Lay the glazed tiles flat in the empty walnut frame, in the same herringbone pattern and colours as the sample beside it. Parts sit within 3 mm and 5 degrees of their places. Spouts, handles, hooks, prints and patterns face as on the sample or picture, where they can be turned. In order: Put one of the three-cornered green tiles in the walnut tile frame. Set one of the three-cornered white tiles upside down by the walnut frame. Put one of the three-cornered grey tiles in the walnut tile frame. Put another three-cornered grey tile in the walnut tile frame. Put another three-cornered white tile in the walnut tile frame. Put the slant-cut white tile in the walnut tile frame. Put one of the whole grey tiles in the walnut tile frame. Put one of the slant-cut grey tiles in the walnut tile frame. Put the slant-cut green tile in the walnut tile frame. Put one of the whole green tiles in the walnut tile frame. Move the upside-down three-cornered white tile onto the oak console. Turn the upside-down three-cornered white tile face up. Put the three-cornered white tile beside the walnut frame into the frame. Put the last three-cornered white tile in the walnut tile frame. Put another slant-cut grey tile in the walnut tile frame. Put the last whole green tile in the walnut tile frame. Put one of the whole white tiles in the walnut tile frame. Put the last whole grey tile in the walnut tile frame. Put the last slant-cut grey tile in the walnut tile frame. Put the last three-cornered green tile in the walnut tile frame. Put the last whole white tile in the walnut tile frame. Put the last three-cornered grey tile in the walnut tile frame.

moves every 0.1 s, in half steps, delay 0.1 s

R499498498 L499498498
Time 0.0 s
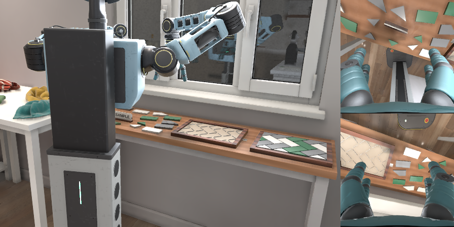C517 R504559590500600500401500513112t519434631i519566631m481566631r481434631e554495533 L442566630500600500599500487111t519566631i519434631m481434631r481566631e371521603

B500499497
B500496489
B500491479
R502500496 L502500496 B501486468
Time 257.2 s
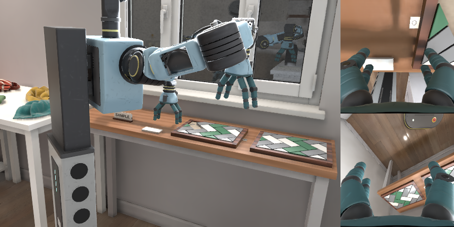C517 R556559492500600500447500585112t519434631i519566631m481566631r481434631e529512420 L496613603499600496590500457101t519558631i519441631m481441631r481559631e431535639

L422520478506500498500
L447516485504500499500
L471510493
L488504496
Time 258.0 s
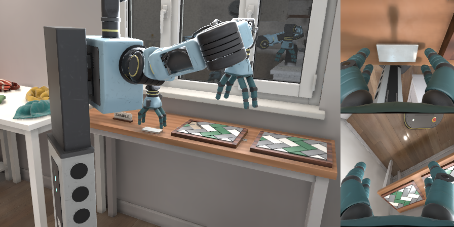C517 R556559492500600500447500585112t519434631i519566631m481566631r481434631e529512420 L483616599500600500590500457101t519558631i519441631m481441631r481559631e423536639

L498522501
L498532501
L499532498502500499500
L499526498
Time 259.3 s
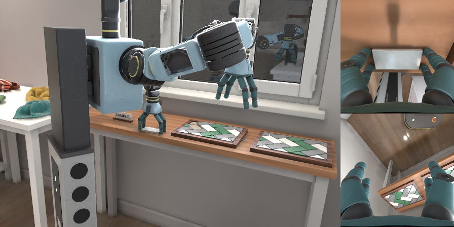C517 R556559492500600500447500585112t519434631i519566631m481566631r481434631e529512421 L483623599500600500591500457089t519552631i519446631m481445631r481555631e425538639

Lt500501500i500499500m500505500r500495500
Lm500505500r500495500
Lt500497501i500505501m500503501r500497501
Lt500493500i500511501m500509501r500491501
Lt500490501i500516502m500515502r500485502
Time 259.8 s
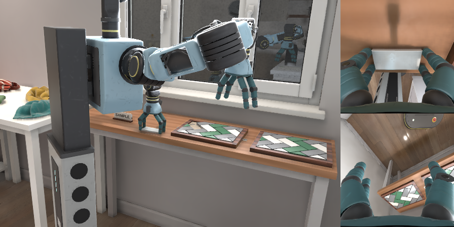C517 R556559492500600500447500585112t519434631i519566631m481566631r481434631e529512420 L483623599500600500591500457088t519552631i519447631m481447631r481552631e425538639

Lt500490500i500516501m500516501r500484501
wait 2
L500492500
L500484500
L511470502500508500500
L527462504500516500500
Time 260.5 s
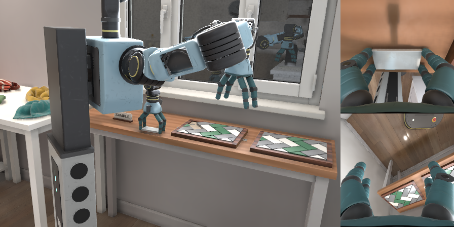C517 R556559492500600500447500585112t519434631i519566631m481566631r481434631e529512420 L484622599500600500590500457087t519551631i519448631m481448631r481551631e425537639

L558458511497532499500
L589462517497544499500
L619470523496552498500
L638478525498554497500
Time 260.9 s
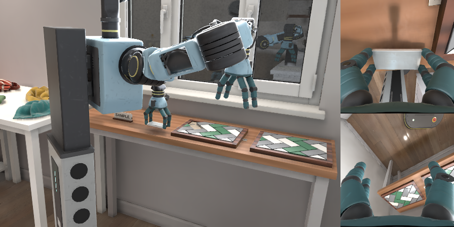C517 R556559492500600500447500585112t519434631i519566631m481566631r481434631e529512421 L494615601500600499580500440087t519551631i519448631m481448631r481551631e434535638

L649486528498556497500e611498471
L649492528499556496500e614498462
L639494524499556496500
L623494521498554494500
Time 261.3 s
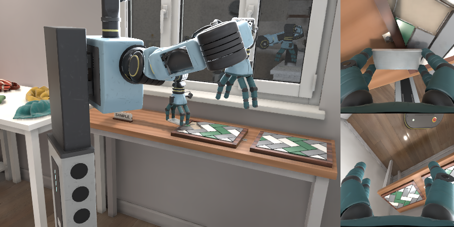C517 R556559492500600500447500585112t519434631i519566631m481566631r481434631e529512420 L520613606500600497556498417087t519551631i519448631m481448631r481551631e454535632

L592492518498544494500
L559494513499532496500
L529498507501518497500
hold
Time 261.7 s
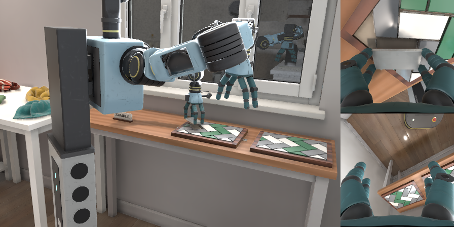C517 R557559491500600500447500585112t519434631i519566631m481566631r481434631e529512420 L535612609500600496534496406087t519551631i519448631m481448631r481551631e463537627

L501500502501502497500
hold
hold
L498506501502500499500
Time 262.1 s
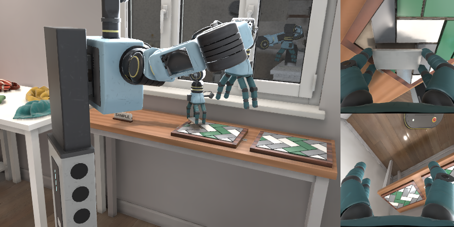C517 R556559491500600500447500585112t519434631i519566631m481566631r481434631e529512420 L536612609501600496532496405087t519551631i519448631m481448631r481551631e463537627

L498516501
L498522501
L498524501502500499500
L497518499
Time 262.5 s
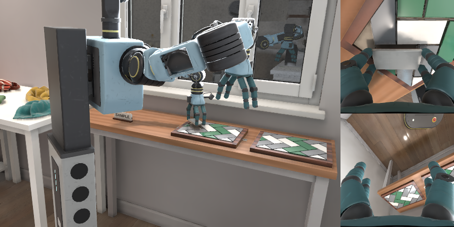C517 R556559491500600500447500585112t519434631i519566631m481566631r481434631e529512420 L537615609502600497532496405087t519551631i519448631m481448631r481551631e464538626

L497514499
hold
hold
hold
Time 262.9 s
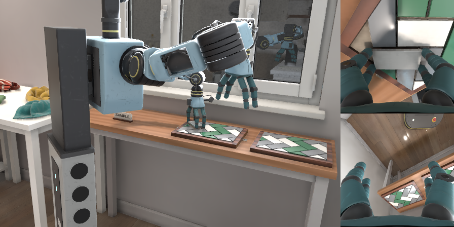C517 R556559491500600500447500585112t519434631i519566631m481566631r481434631e529512420 L537618609502600497532497405087t519551631i519448631m481448631r481551631e464539626

hold
Lt500495501i500508501m500507501r500493501
Lt500501500i500501500m500501500r500501500
Lt500502500i500498500m500498500r500502500
Lt500504500i500496500m500496500r500504500
Lt500506500i500494500m500495500r500505500
Lt500504500i500496500r500503500
Li500499500m500499500
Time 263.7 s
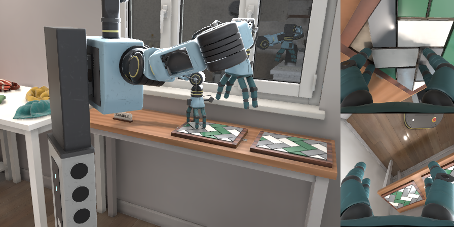C517 R556559491500600500447500585112t519434631i519566631m481566631r481434631e529512420 L537618609502600497532497405098t519557631i519442631m481443631r481557631e464539626

Li500501500
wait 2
L497492499t500494500i500505500m500505500r500495500
L497484499500502500500
L497470499500512500500t500494500i500505500m500505500r500495500
L497464499500528500500t500494500i500505500m500505500r500495500
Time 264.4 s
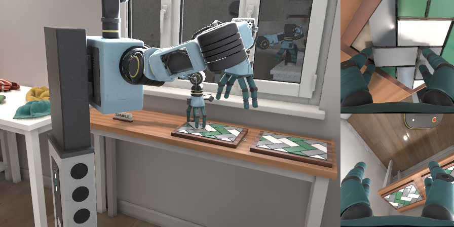C517 R556559491500600500447500585112t519434631i519566631m481566631r481434631e529512420 L537615609502600497530497405089t519552631i519447631m481447631r481553631e464538626

L497470502502550499500t500494500i500505500m500505500r500495500
L497484502503570501500t500494500i500505500m500505500r500495500
L497494502503584501500t500494500i500505500m500505500r500495500
L498498501503588501500t500494500i500505500m500505500r500495500
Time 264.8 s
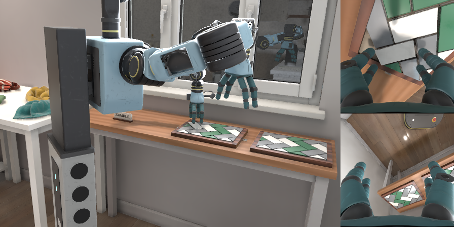C517 R556559491500600500447500585112t519434631i519566631m481566631r481434631e529512420 L536612609501600498494498400076t519545631i519452631m481452631r481548631e463537627

L498498501502590499500t500494500i500505500m500505500r500495500
L498500501502590499500t500494500i500505500m500505500r500495500
L497504502502590499500t500494500i500505500m500505500r500495500
L497508502502590499500t500495500i500505500m500505500r500495500
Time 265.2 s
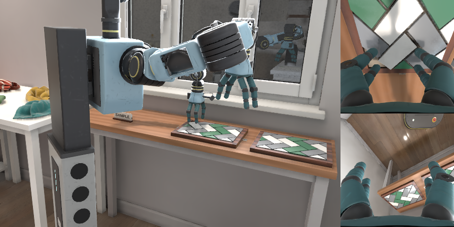C517 R556559491500600500447500585112t519434631i519566631m481566631r481434631e529512420 L536612610500600499444499417063t519537631i519458631m481458631r481542631e464537626

L497514502502588499500t500495500i500505500m500505500r500495500
L497518499503586501500t500495500i500505500m500505500r500495500
L497518499503572501500t500495500i500505500m500505500r500495500e506502494
L497516499501554502500t500495500i500505500m500505500r500495500
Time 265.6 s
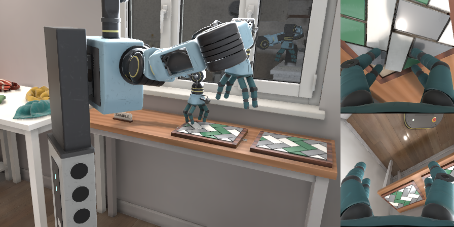C517 R556559491500600500447500585112t519434631i519566631m481566631r481434631e529512420 L536615610500600500411500455052t519531631i519463631m481463631r481537631e464538626

L497512499500530500500t500495500i500505500m500505500r500495500
L497512499t500495500i500505500m500505500r500495500
Lt500495500i500505500m500505500r500495500
Lt500495500i500505500m500505500r500495500
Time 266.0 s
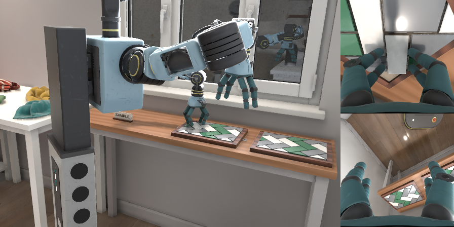C517 R556559491500600500447500585112t519434631i519566631m481566631r481434631e529512420 L536617610500600500405500468040t519525631i519469631m481469631r481531631e465539625

Lt500496500i500505500m500505500r500495500
Lt500496500i500505500m500505500r500495500
Lt500496500i500505500m500505500r500495500
Lt500496500i500505500m500505500r500495500
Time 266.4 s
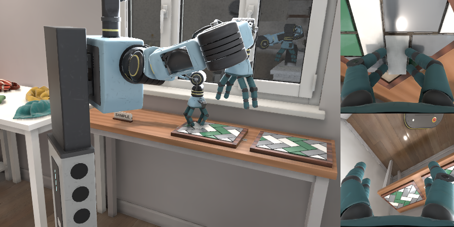C517 R556559491500600500447500585112t519434631i519566631m481566631r481434631e529512420 L536617610500600500405500467030t519520631i519474631m481474631r481526631e465539625

L498500501t500496500i500505500m500505500r500495500
Lt500496500i500505500m500505500r500495500
L497502499t500496500i500505500m500505500r500495500
L497502499t500496500i500505500m500505500r500495500
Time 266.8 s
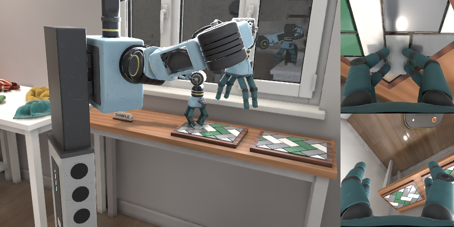C517 R556559491500600500447500585112t519434631i519566631m481566631r481434631e529512420 L536617610500600500405500467019t519515631i519480631m481480631r481520631e465539625

Lt500496500i500505500m500505500r500495500
L497502499t500496500i500505500m500500499r500500499
L498500497500502500500i500505500m500498500r500502500
L497500495i500505500
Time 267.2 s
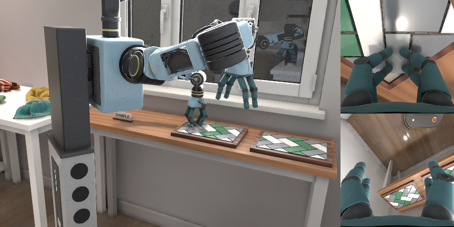C517 R556559491500600500447500585112t519434631i519566631m481566631r481434631e529512420 L536618610500600500405500468009t519511631i519485631m481482631r481518631e465539625

L497500495i500505500
L498500497t500497499i500504498m500505499r500495499
L498500497t500494498i500508496m500511497r500489497
Lt500492497i500510495m500514495r500486495
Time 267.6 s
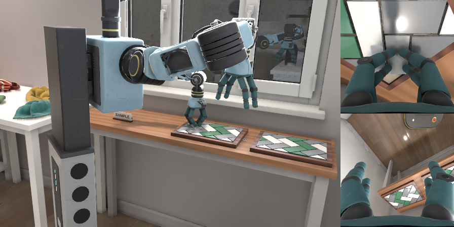C517 R556559491500600500447500585112t519434631i519566631m481566631r481434631e529512420 L536618609500600500405500468000t519508630i519491630m481485630r481515630e465539625

L497500499t500502501i500498502m500499501r500501501
Li500497502m500500502r500500502
Li500498502
Lm500502501r500498501
Lt500499499i500503499m500502499r500498499
Lt500496498i500507497m500505497r500495497
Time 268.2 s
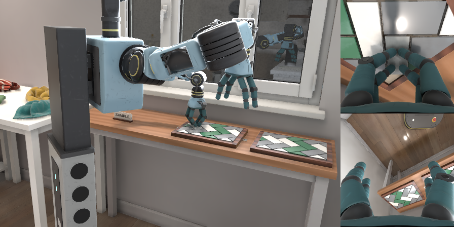C517 R556559491500600500447500585112t519434631i519566631m481566631r481434631e529512420 L536618609500600500405500468000t519508630i519492630m481490630r481510630e465539625

L498496501t500498499i500504498m500502498r500498498
L497486499t500507501i500494501m500494501r500506501
L497478499t500514501i500485501m500486502r500514502
L497476499t500514501i500484501m500486502r500514502
L497478499
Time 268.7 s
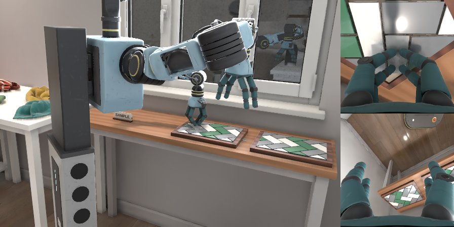C517 R556559491500600500447500585112t519434631i519566631m481566631r481434631e529512420 L536616609500600500405500468015t519517631i519485631m481484630r481516630e465538625

L497480499
L497486499
L498492501
L498496501
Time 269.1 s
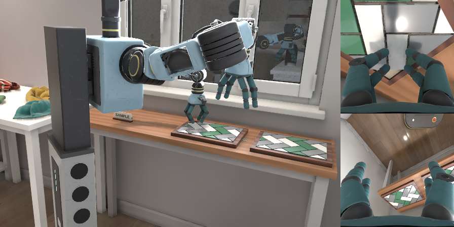C517 R556559491500600500447500585112t519434631i519566631m481566631r481434631e529512420 L536613609500600500405500468029t519523631i519477631m481477631r481523631e465537626

hold
hold
L484498506500498500500t500503500i500498500m500497500r500503500
L468498514500492500500i500497500
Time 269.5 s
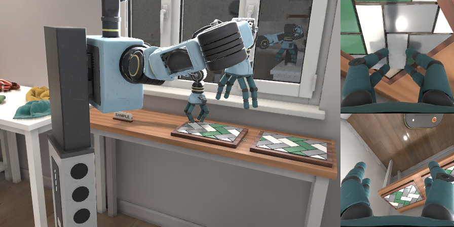C517 R556559491500600500447500585112t519434631i519566631m481566631r481434631e529512420 L536612609500600500405500468030t519523631i519476631m481477631r481523631e464537626

L438496530500486500500r500503500
L410496546500480500500
L382494560500478500500
L363496568500476500500
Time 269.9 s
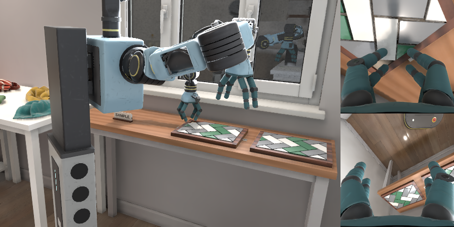C517 R556559491500600500447500585112t519434631i519566631m481566631r481434631e529512420 L523612616500600500409500459035t519526631i519474631m481474631r481526631e451535633

L353496572500476500500
L350500575500476500500
L350502575498476501500
L350504575499476503500
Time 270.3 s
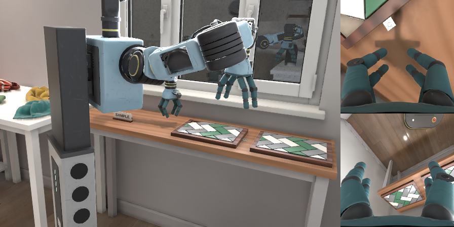C517 R556559492500600500447500585112t519434631i519566631m481566631r481434631e529512420 L498612628501600500416501446035t519526631i519474631m481474631r481526631e425534639

L350506575499476503500
L349510573499476503500
L350514575501476502500
L352514573501476502500
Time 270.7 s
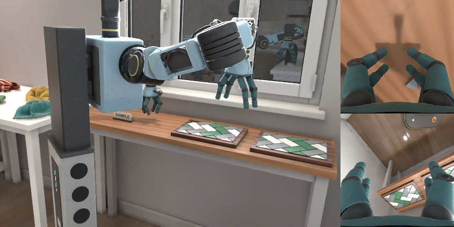C517 R556559492500600500447500585112t519434631i519566631m481566631r481434631e529512420 L473613641501600500424501435035t519526631i519474631m481474631r481526631e400534635

L362514567501476502500e397504444
L378514558499476503500e416504450
L409512544501480502500
L438508530501484502500
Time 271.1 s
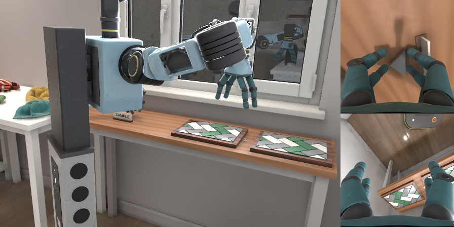C517 R556558492500600500447500585112t519434631i519566631m481566631r481434631e529512421 L452616652501600500434500425035t519526631i519474631m481474631r481526631e384535626

L465504516
hold
hold
hold
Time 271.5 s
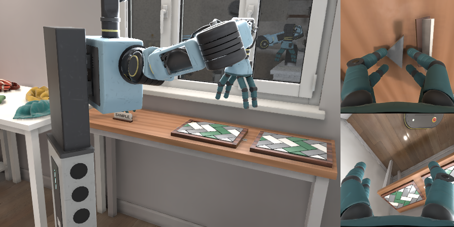C517 R556559492500600500447500585112t519434631i519566631m481566631r481434631e529512421 L447616654500600501437500422035t519526631i519474631m481474631r481526631e382535625

hold
hold
hold
L501498497
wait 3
L500510500
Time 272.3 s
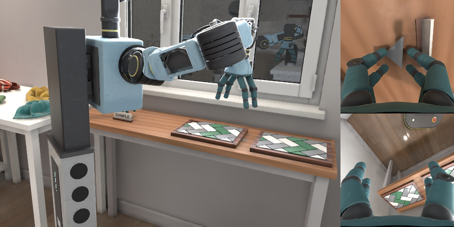C517 R556559492500600500447500585112t519434631i519566631m481566631r481434631e529512421 L447616654500600501437500422035t519526631i519474631m481474631r481526631e382535625

L500522500
L499532498497500499500
L499532498
L499526498
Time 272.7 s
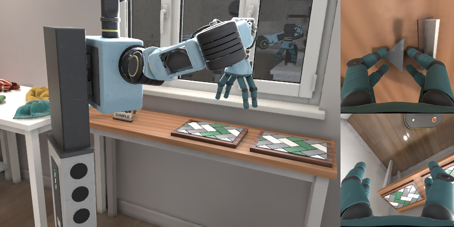C517 R556559492500600500447500585112t519434631i519566631m481566631r481434631e529512421 L448621654500600499437500422035t519526631i519474631m481474631r481526631e383535626

L499518498
hold
hold
hold
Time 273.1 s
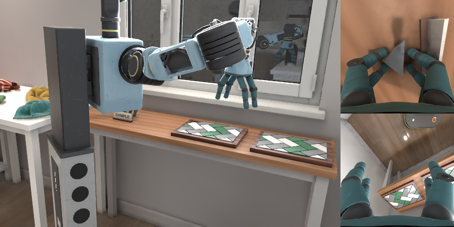C517 R556559492500600500447500585112t519434631i519566631m481566631r481434631e529512421 L448623654500600499437500422035t519525631i519474631m481474631r481526631e384535627

Lt500494500i500505500m500506500r500494500
Lt500499500i500502500m500502500r500498500
Lt500495499i500507499m500507499r500493499
Lt500495500i500504500m500505500r500495500
Li500504500
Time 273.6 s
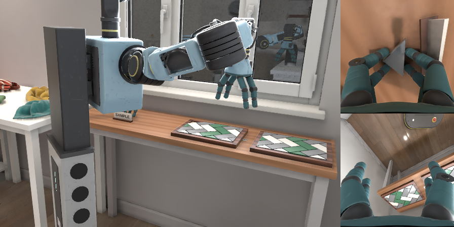C517 R556559492500600500447500585112t519434631i519566631m481566631r481434631e529512421 L448623654500600499437500422025t519520631i519479631m481479631r481521631e384535627

Lt500501500i500500501m500501500r500499500
Lt500498499i500505499m500506498r500495498
Lt500494497i500511496m500511496r500490496
Lt500492497i500513495m500513495r500487495
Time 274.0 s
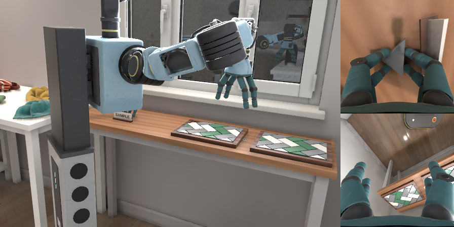C517 R556559492500600500447500585112t519434631i519566631m481566631r481434631e529512421 L448623654500600499437500422024t519520631i519480631m481480631r481520631e384535627

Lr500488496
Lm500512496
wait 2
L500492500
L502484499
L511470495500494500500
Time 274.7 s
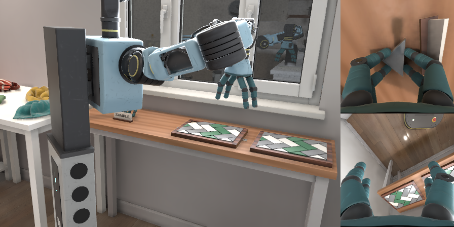C517 R556559492500600500447500585112t519434631i519566631m481566631r481434631e529512421 L448623654500600499437500422022t519519630i519481630m481481630r481519630e384535626

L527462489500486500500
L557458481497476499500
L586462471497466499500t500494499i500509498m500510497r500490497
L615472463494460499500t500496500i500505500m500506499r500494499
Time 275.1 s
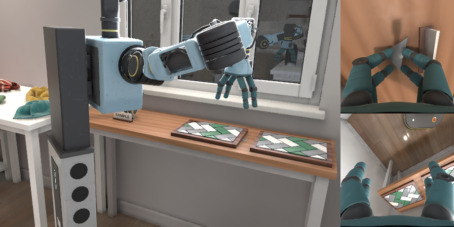C517 R556558492500600500447500585112t519434631i519566631m481566631r481434631e529512421 L454617652501600499445499417008t519514628i519489627m481490628r481511628e388535629

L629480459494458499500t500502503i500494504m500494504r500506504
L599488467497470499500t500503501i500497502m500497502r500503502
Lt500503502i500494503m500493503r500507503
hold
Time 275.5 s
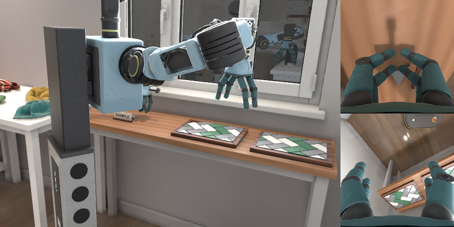C517 R557559492500600500447500585112t519434631i519566631m481566631r481434631e529512421 L473614646500600496464497407011t519515630i519488630m481488630r481512630e401535635

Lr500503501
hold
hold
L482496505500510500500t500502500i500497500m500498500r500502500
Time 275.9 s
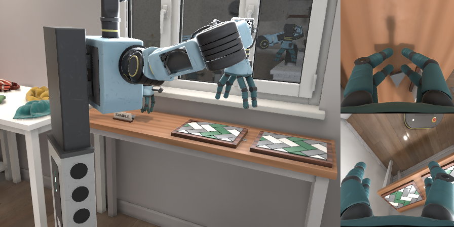C517 R556558492500600500447500585112t519434631i519566631m481566631r481434631e529512421 L473613646501600497465497407014t519515631i519485631m481485631r481515631e401535635

L456494510503522501500t500511500i500489500m500489500r500511500
L416500523504542499500
L388508530504556499500m500492500
L390518530506554501500
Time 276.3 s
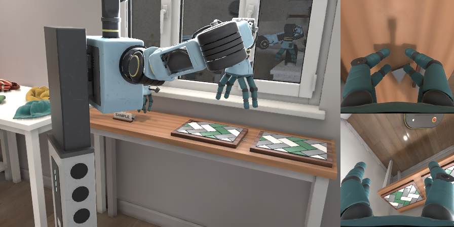C517 R556559492500600500447500585112t519434631i519566631m481566631r481434631e529512420 L465613649501600498450499413032t519525631i519476631m481476631r481524631e391535631

L415520524504542502500
L453516512502526503500
L479508505501512502500
hold
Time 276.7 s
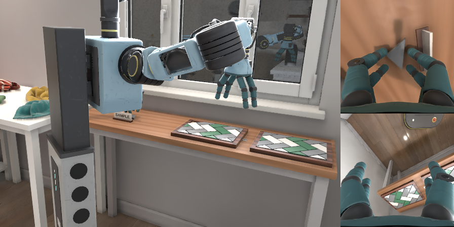C517 R556559492500600500447500585112t519434631i519566631m481566631r481434631e529512421 L452616653500600500431500428036t519526631i519474631m481474631r481526631e385534627

hold
hold
L499510498
L499522498500498500500
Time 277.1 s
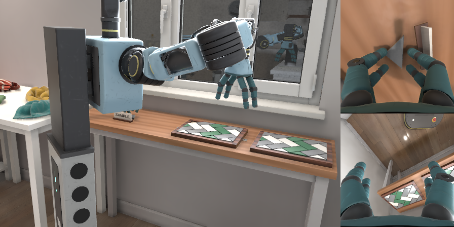C517 R556559492500600500447500585112t519434631i519566631m481566631r481434631e529512421 L451616653500600500431500428036t519526631i519474631m481474631r481526631e385534627

L500530500
L499532498
L499526498
L499518498
